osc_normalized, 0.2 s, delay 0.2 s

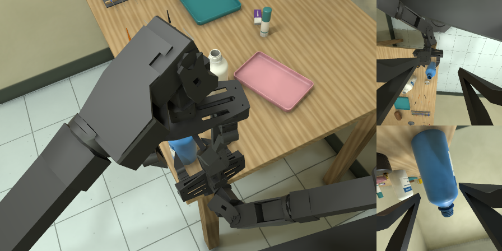R 420 51 94, 94 23 -23, -24 97 1, 66. L 276 73 352, 2 -1 -100, 0 100 -1, 66. Camera 58 99 772, 53 -7 -85, -27 -96 -8

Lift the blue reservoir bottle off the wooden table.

[0.000, 0.004, 0.001, 0.000, 0.000, 0.000, -1.00, 0.000, 0.000, 0.000, 0.000, 0.000, 0.000, -1.00]
